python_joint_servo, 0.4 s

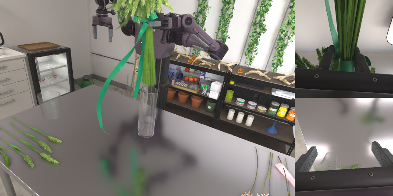R joints 149 10 -132 83 -74 60 150, 504 -94 449, 0 0 -100, 0 100 0, 110. L joints 63 72 -33 120 -38 -36 93, 619 277 576, 100 -9 -1, 9 99 12, 36. Torso joints 871. Camera 1364 739 658, -78 -45 -45, -53 85 8
right.servo_j([2.597, 0.169, -2.300, 1.453, -1.292, 1.044, 2.612])
right.gripper.move(0.110)
left.servo_j([1.101, 1.255, -0.575, 2.101, -0.658, -0.634, 1.631])
left.gripper.move(0.036)
torso.move(0.871)

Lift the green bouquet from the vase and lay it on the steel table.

right.servo_j([2.597, 0.170, -2.299, 1.454, -1.292, 1.043, 2.613])
left.servo_j([1.100, 1.257, -0.574, 2.102, -0.653, -0.635, 1.633])
left.gripper.move(0.000)
